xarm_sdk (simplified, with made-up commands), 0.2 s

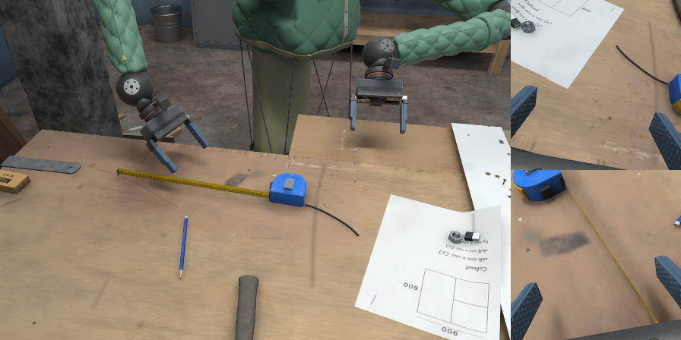R 463 -739 77, 66 28 -69, 38 -92 -1, 110. L 692 -325 130, 62 -55 -56, -66 -75 0, 110. Camera 1306 -1093 732, -66 43 -62, 56 83 -1
right.set_servo_cartesian([462.9, -738.7, 77.0, -179.1, -46.3, 21.8])
right.set_gripper_position(850)
left.set_servo_cartesian([691.6, -325.2, 129.9, 179.6, -56.2, -40.8])
left.set_gripper_position(847)

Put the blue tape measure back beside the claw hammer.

right.set_servo_cartesian([495.6, -697.0, 79.6, -179.0, -44.9, 16.4])
left.set_servo_cartesian([704.1, -275.7, 142.0, 179.9, -56.1, -42.0])
left.set_gripper_position(850)
